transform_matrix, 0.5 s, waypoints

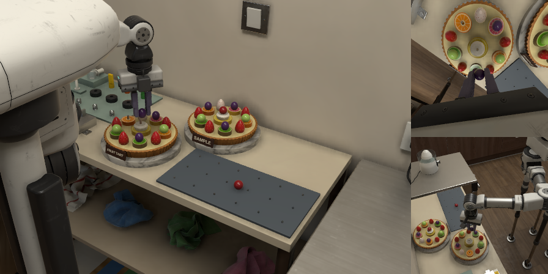R 716 188 136, 0 -1 -100, 81 -58 0, 22. Base. Camera -147 -550 729, 73 45 -51, 54 -84 3
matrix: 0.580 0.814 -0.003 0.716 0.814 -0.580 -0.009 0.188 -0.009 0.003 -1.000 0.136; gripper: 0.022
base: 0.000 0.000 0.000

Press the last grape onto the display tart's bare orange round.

matrix: 0.580 0.814 0.001 0.765 0.814 -0.580 -0.004 0.282 -0.003 0.003 -1.000 0.126; gripper: 0.010
